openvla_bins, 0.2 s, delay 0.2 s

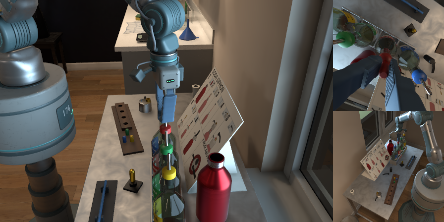R -5 12 779, 1 86 50, -25 -49 84, 13. Base. Camera 707, -1 -87 -50

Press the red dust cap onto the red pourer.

128 128 128 129 128 128 73 128 128 128
